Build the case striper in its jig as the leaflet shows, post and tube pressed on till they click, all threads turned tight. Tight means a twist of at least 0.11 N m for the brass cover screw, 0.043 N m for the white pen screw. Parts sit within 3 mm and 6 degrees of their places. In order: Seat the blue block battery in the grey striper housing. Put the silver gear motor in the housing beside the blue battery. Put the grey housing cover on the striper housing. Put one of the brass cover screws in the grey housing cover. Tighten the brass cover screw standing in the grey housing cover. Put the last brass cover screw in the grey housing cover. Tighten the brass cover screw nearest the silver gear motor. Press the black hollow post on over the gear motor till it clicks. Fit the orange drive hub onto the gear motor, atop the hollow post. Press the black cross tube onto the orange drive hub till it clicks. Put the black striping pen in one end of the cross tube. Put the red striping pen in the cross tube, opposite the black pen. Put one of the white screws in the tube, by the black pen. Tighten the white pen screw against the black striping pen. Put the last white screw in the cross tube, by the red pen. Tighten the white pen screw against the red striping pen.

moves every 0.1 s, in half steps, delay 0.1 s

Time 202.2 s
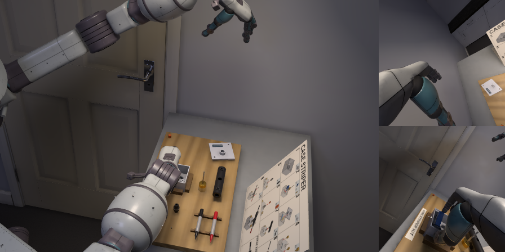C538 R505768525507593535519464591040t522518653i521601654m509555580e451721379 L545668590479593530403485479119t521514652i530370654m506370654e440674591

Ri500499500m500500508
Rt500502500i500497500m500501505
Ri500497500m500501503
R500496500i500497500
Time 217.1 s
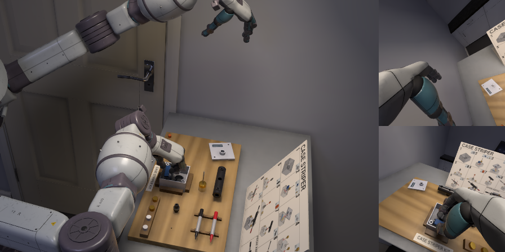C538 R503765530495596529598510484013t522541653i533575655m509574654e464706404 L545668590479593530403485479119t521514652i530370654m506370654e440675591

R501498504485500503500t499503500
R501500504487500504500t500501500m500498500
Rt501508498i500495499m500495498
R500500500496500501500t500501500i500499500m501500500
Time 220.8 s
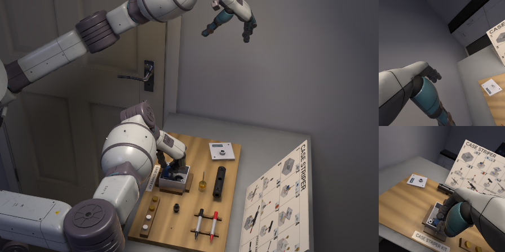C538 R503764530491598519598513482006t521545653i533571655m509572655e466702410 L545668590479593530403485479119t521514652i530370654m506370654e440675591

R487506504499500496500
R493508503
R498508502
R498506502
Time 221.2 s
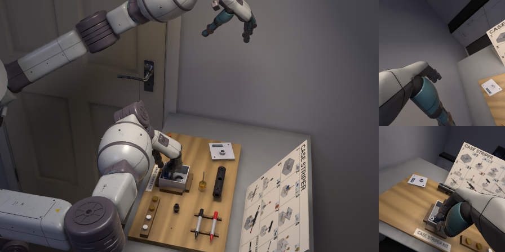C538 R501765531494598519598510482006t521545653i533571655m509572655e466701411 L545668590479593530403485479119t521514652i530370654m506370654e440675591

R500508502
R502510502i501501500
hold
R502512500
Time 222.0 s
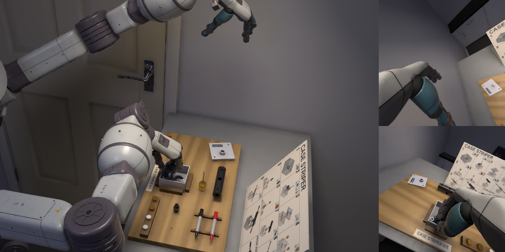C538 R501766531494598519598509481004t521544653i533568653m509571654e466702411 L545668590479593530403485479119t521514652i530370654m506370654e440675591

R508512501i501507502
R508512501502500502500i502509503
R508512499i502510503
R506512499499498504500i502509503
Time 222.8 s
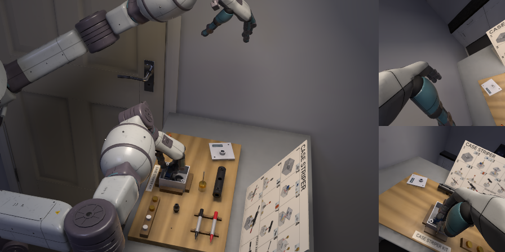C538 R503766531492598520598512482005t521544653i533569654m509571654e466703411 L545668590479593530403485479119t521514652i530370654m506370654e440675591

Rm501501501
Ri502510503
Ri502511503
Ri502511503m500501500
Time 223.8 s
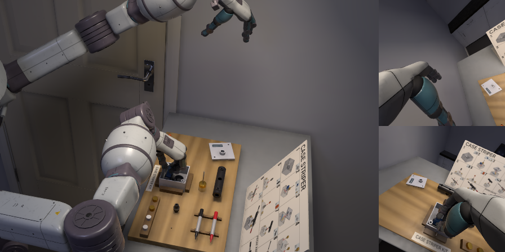C538 R504766530491598520598512482006t521545653i533571655m509571655e466703410 L545668590479593530403485479119t521514652i530370654m506370654e440675591

R506510501499500504500
R504506501i502509502
R502500500501500506500i499494499m500502501e498494498
R500496500501498506500i498491498
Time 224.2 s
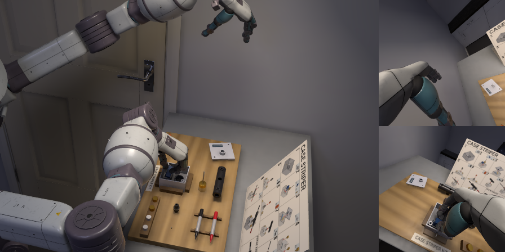C538 R505766530489597520597514483010t521545653i535581657m509569654e466704410 L545668590479593530403485479119t521514652i530370654m506370654e440675591

R500492498501498506500i498492498
R500494498501498504500
Ri500498500
hold
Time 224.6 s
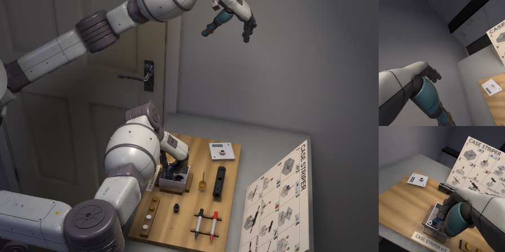C538 R505765530486597520597518484007t521544653i533572655m509572655e466703410 L545668590479593530403485479119t521514652i530370654m506370654e440674591

hold
R502502500501500504500t500498500i500502500m500502500
R504502499501500506500t500495500i500506500m500506500
R506504499501500506500t500494500i500506500
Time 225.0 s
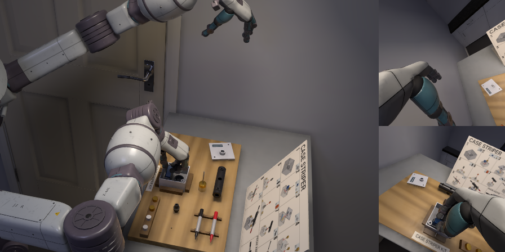C538 R505765530484597521597519484007t521544653i534571655m509572655e466703410 L545668590479593530403485479119t521514652i530370654m506370654e440674591

R506502499501500506500
R506502501501500506500
R506502499501500506500
hold
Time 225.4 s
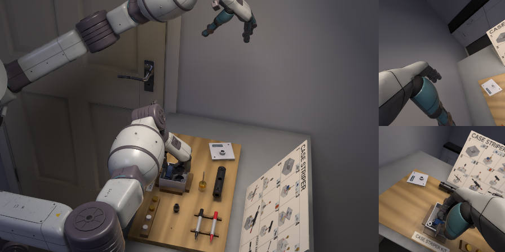C538 R506765530480596522596524484018t521538653i534577655m509577655e466704410 L545668590479593530403485479119t521514652i530370654m506370654e440674591

hold
hold
R498506500
R498512502500498502500
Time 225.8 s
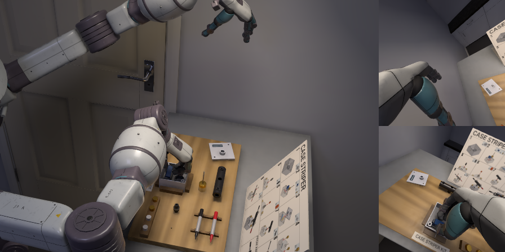C538 R506766530478595522595525484019t521538653i534577655m509577655e466705410 L545668590479593530403485479119t521514652i530370654m506370654e440674591

R500514502
R500512500502498502500
R500510500
R500508500
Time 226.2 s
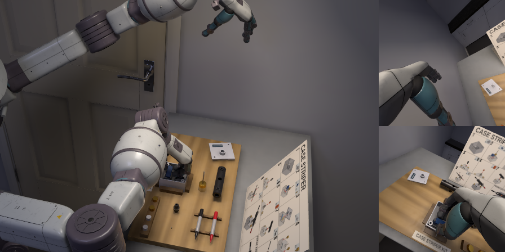C538 R506768530477595522595527486018t521538653i534577655m509577655e466706410 L545668590479593530403485479119t521514652i530370654m506370654e440674591

hold
R500508500
Rt500499501
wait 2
R498506502i500496500m500496500
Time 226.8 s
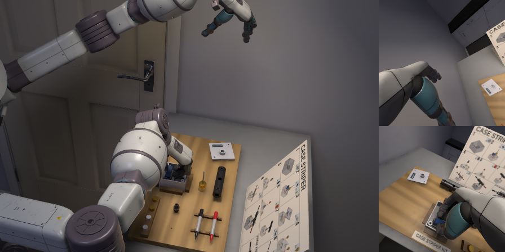C538 R506768530476595522595527486018t522539653i534577655m509577655e466707409 L545668590479593530403485479119t521514652i530370654m506370654e440674591

Ri500495500m500494500
Ri500494500m500494500
R498506502t500498500i500494500m500494500
Ri500494500m500500499
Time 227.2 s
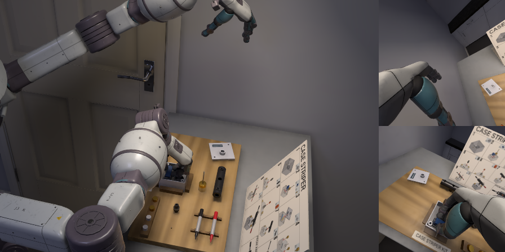C538 R506768530476595522595527486013t522539653i534572655m509572655e466707409 L545668590479593530403485479119t521514652i530370654m506370654e440674591

Rt500505499i500498499m499498499
Rt501512497i499497498m499495497
Rt501519495i498494497m499492497
Ri498491497m499491496
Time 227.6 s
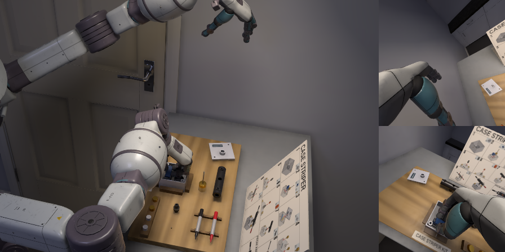C538 R506769530476595522595527486011t522540653i534571655m509572655e466707409 L545668590479593530403485479119t521514652i530370654m506370654e440674591

hold
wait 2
R500500500
R500498500
R500496500
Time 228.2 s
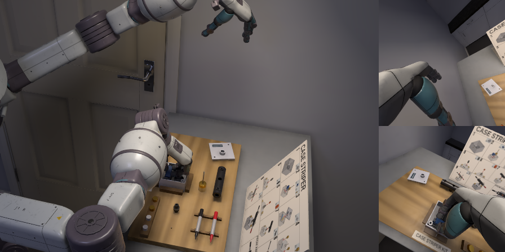C538 R506768530476595522595527486009t521541653i534571655m509572655e466707409 L545668590479593530403485479119t521514652i530370654m506370654e440674591

R500494500
R500494498
R500496498t501507498i499495498m500495499
R500494498t501501500i500499500m500498500
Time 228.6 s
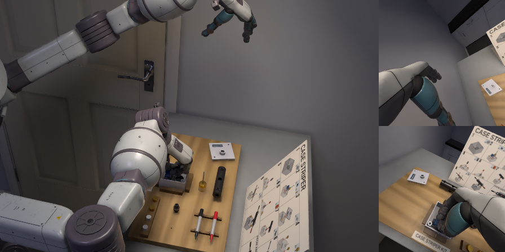C538 R506767530477595522595527486000t522549651i533566653m508568653e466706409 L545668590479593530403485479119t521514652i530370654m506370654e440674591

R500492500t500497501i500501500m500499500
R500490500t500497501
Rt500501500i500499500m500498499e498486502
Ri500498500m500497499
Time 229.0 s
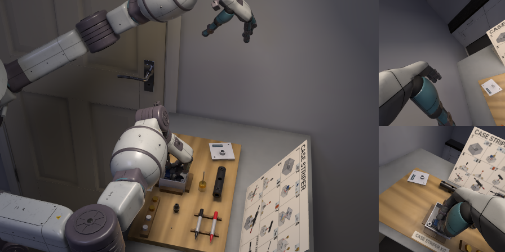C538 R506766530477595522595527486000t522549651i533566653m508567653e466706409 L545668590479593530403485479119t521514652i530370654m506370654e440674591

Rt500495502i501503501m501501501
Rt500498502i501500501m501499502
Rt500495502i501506501m500507502
R500500500500500502500t500494500i500508500m500510500
R498502502501498506500t500493500i500510500m500511500
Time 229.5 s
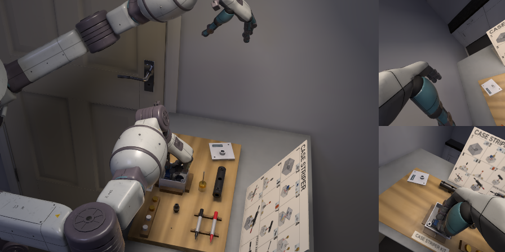C538 R506766530477595522595527486001t522546653i534567654m509567655e466704409 L545668590479593530403485479119t521514652i530370654m506370654e440674591

R497504504501498508500m500506500
R498506502501500506500t500497500
R498504502501500504500
hold
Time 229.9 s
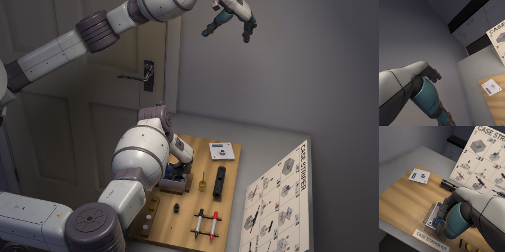C538 R506766530472593522594531487017t521540653i534577654m509577654e466705410 L545668590479593530403485479119t521514652i530370654m506370654e440674591

hold
R500504500
R502510500
R502512502498500500500
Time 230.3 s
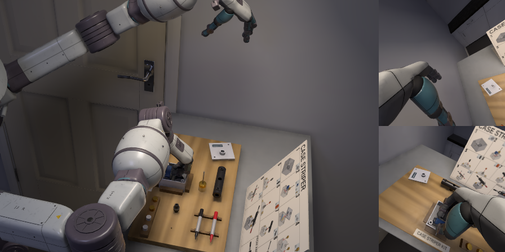C538 R505767530471593523594532487018t521539653i534577655m509577654e466706410 L545668590479593530403485479119t521514652i530370654m506370654e440674591

R502510502
R500506502498500498500
R500506500501500496500
R500504500499500492500
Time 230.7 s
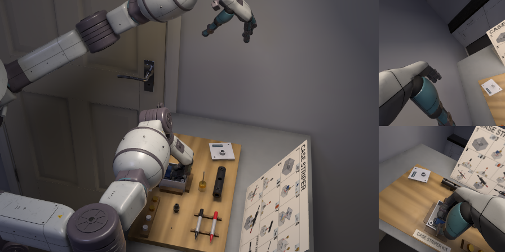C538 R506768531472594522594531487018t521539653i534577655m509577654e467706410 L545668590479593530403485479119t521514652i530370654m506370654e440674591

R500504500498502489500
R500502500497504485500
R502502500495504481500
R502504498496504479500t500502500
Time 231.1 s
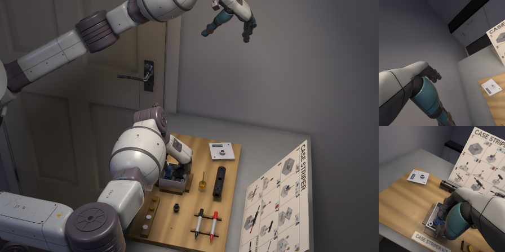C538 R506768530480596521596523485020t521536653i534577655m509577654e466705410 L545668590479593530403485479119t521514652i530370654m506370654e440674591

R502504498495504481500t500504500
R502502500497502481500t500504500
R502502500496502479500
R500502500496504477500t500506499e500484510
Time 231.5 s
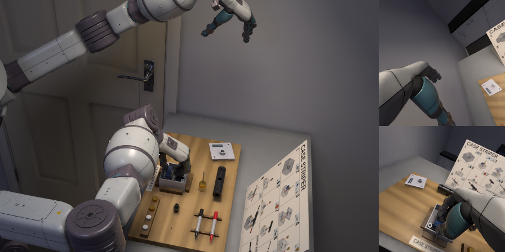C538 R507767530494598519598510482021t521535654i534577655m509577654e466704411 L545668590479593530403485479119t521514652i530370654m506370654e440674591

R498502502494506475500
R496504501495506473500t500508498
R496504501493504470500
R498506500493504470500t501507498
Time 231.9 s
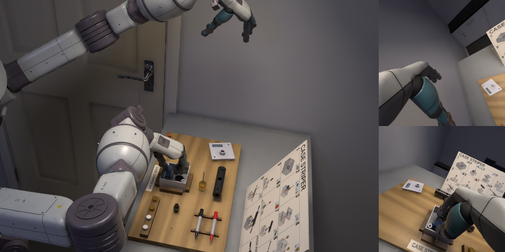C538 R506767530512598515597492479020t521537654i534577655m509577654e467701413 L545668590479593530403485479119t521514652i530370654m506370654e440674591

R498506502495506473500t501507498
R500506500497504481500t501508498
hold
hold
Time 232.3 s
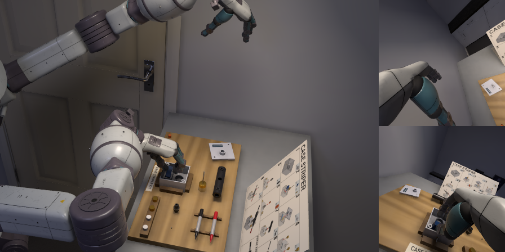C538 R506767530527596512595476477018t521538653i534577655m509577654e468700417 L545668590479593530403485479119t521514652i530370654m506370654e440674591

hold
R506508499501500506500e498494500
R506510499502500513500t501507499e497498491
R508510499503498517500
